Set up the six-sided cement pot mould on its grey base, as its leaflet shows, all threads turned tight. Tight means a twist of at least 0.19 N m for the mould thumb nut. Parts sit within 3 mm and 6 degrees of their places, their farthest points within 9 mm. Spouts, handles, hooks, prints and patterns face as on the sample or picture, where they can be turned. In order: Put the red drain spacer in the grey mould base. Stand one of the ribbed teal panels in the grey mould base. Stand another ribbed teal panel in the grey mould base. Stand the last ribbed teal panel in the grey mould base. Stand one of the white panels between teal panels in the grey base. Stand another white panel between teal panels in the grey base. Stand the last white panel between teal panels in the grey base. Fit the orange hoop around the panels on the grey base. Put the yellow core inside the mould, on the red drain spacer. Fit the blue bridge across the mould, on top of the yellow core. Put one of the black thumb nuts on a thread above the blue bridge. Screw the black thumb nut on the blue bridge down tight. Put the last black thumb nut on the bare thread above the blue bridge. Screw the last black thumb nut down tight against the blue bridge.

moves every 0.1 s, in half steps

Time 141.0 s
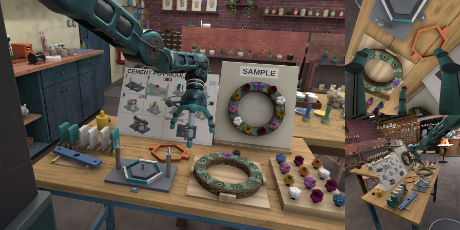C522 R519597448500600500515500599148t500416653i573542653m427542653e480521418

hold
R493500504500494502500t500506500i495497500m505497500
R482500512499482504500t500512500i490494500m510494500
R461500525495462507500t500511500i490494500m510494500
R439500538492442510500t500509500i491495500m509495500
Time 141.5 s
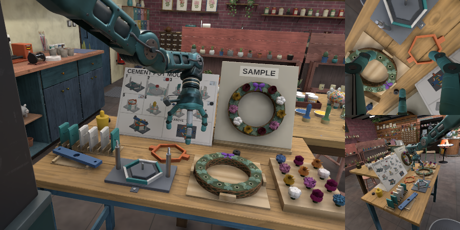C522 R514597451496600498496502600128t500428653i562536653m438536653e477522420

R424502546494428510500t500506500i491495500m509495500
R419500551501422506500t500505500i491495500m509495500
R417500549506422501500t500505500i491495500m509495500
R418500547511422493500t500507500i491495500m509495500
R418500547510422492500t500508500i491495500m509495500
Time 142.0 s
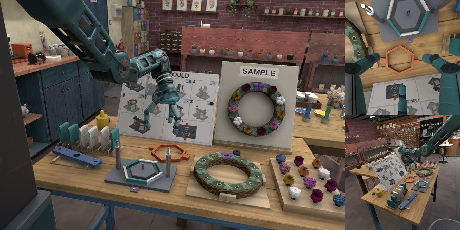C522 R493597464498600498432500574101t500437653i549528653m451528653e458535419

R417500549507420494500t500508500i490494500m510494500
R415498552504418499500t500508500i490494500m510494500
R417500551502420500500t500508500i490494500m510494500
R417500551502420500500t500508500i489494500m510494500
R417500551500418502500t500509500i489494500m511494500
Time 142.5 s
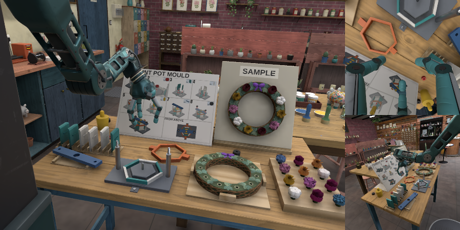C522 R471597477501600500400501509070t500450653i534520653m465520653e442543415

R417500551500420502500t500512500i489494500m511494500
R417500551500420502500t500512500i490494500m511494500
R417502551500420500500t500513499i495497499m505497499
R417502551502418500500t500513499i496497499m504497499
R417508551502420502500t500504499i494497498m506497498
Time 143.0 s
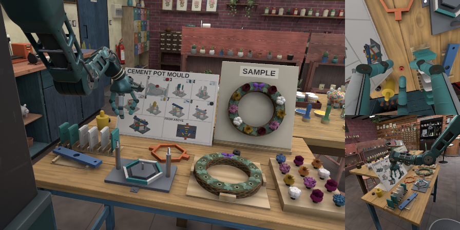C522 R449597491501600500420500440040t500469652i523513652m477514652e434543415

R417516549500420502500t500512496i481489492m519489492
R426530545500428502500t500503500i500500501m500500501
R442546535502442502500t500502501
R462548523502462502500t500498501i505503502m495503502
R482540510500482502500t500501501i504502501m496502501
